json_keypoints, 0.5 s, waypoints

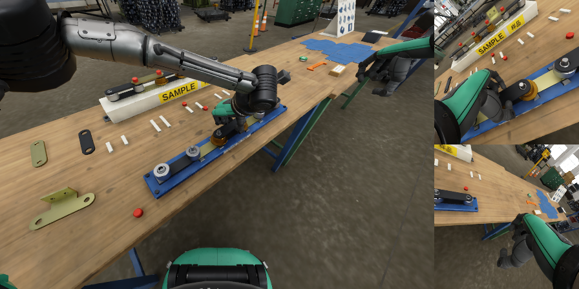R 538 -411 178, 1 0 -100, 100 1 1, 29, tips 16 16 107, 16 78 108, 6 43 74, -10 40 66, -21 39 59. L 519 -46 53, 6 -8 -99, -77 -64 0, 19, tips 17 -23 107, 17 -69 109, 6 -45 63, -10 -43 56, -22 -42 51. Base. Head 0 40. Camera 163 0 389, 64 0 -77, 0 -100 0
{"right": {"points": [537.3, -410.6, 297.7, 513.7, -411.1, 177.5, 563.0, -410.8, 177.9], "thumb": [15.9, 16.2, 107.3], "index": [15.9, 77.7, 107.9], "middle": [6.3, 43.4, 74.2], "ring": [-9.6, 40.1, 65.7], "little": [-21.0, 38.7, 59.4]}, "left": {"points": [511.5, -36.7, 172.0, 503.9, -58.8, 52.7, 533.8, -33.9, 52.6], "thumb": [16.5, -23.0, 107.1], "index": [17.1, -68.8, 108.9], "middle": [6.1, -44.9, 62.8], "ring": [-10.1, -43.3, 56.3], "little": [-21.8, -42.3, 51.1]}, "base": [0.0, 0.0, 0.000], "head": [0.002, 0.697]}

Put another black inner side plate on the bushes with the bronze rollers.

{"right": {"points": [537.4, -410.6, 297.8, 513.5, -410.9, 177.6, 563.1, -410.6, 178.0], "thumb": [15.9, 16.3, 107.3], "index": [15.7, 77.8, 107.9], "middle": [6.3, 43.4, 74.3], "ring": [-9.6, 40.0, 65.8], "little": [-21.3, 38.9, 58.5]}, "left": {"points": [512.1, -37.8, 169.5, 509.7, -54.7, 50.1, 528.4, -39.2, 50.0], "thumb": [16.7, -32.3, 103.3], "index": [19.4, -57.3, 103.4], "middle": [6.1, -45.0, 63.5], "ring": [-10.4, -42.6, 56.9], "little": [-20.9, -41.3, 51.9]}, "base": [-0.1, -0.2, 0.000]}
